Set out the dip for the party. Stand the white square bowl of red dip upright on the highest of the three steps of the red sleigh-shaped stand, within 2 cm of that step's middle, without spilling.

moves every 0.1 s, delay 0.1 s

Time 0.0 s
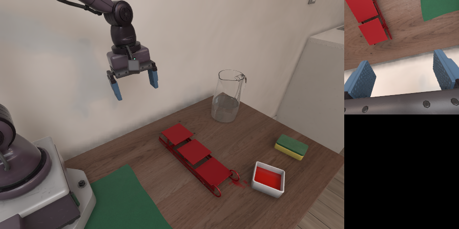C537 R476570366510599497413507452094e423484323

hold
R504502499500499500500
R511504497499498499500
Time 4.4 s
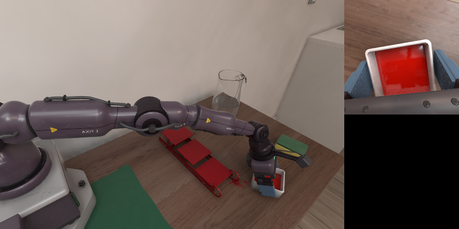C537 R577634338540589479454500411092e489565333

hold
hold
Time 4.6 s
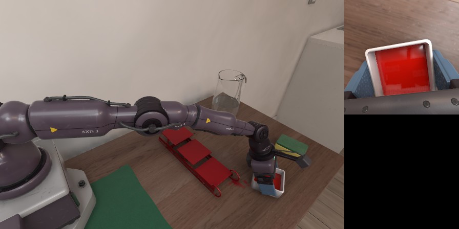C537 R577634338540589479454500411085e489565333

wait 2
R500494500
R500487500
R500477501500499499500
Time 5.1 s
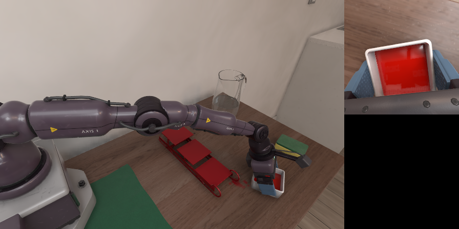C537 R577633338540589479454500411085e489564333

R498469502500497500500
R492463506500492500500
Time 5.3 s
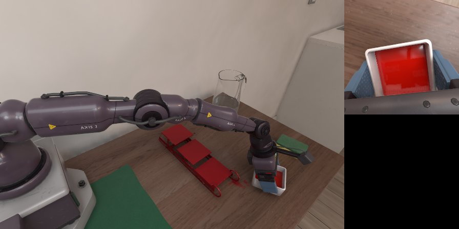C537 R577629338540589479454500411085e489559333

R484462511500487500500
R474468518500483500500
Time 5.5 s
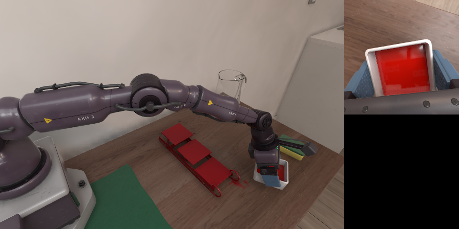C537 R576621339542589481459500409085e488549333

R466476522500482501500
R461484525500481501500
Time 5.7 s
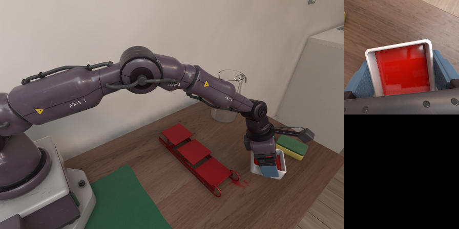C537 R571614342544589487470500404085e485536333

R460488525499481500500
R459492527500481500500
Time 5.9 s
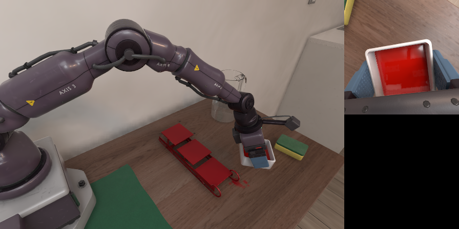C537 R563610348545589493484500401085e481525333

R459494527500481501500
R458496527500481501500
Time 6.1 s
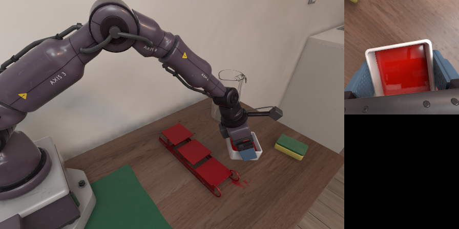C537 R554608353546589499498500400085e476518334

R458497527500481500500
R458499527500481500500
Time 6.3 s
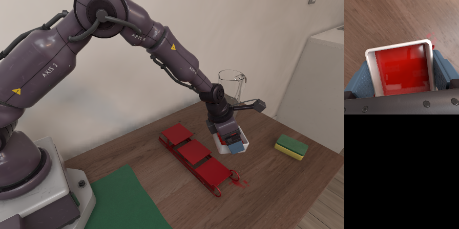C537 R545607359545589505512500401085e472513334

R458500527500481501500
R457501527500481501500
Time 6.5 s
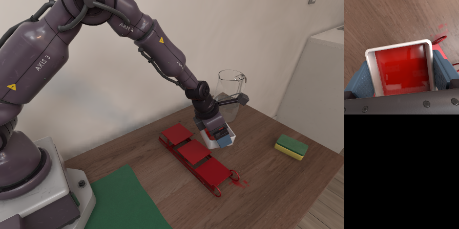C537 R536607364545589512526500403085e468509335

R458503526500481500500
R460505526500482500500
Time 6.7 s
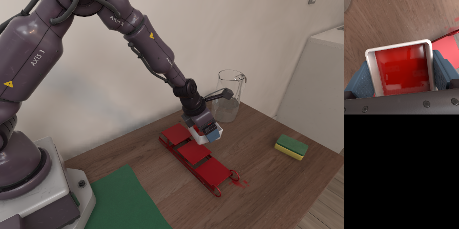C537 R527607370542589518539500408085e465506336

R463506523500484500500
R469508518500488501500
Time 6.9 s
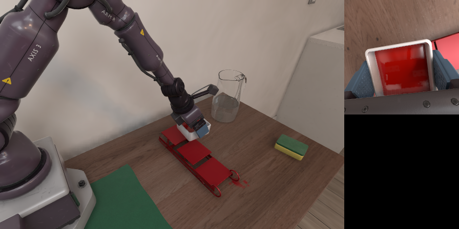C537 R518608376539589523551500414085e462504338

R477510514500493501500
R485510509500496500500
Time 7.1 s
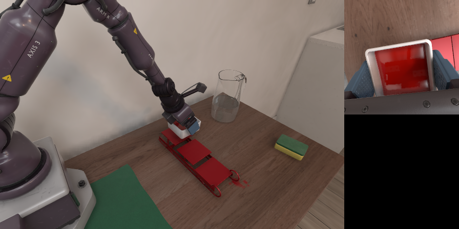C537 R512610380537589527559500419085e460504341

R493509504
R498505501
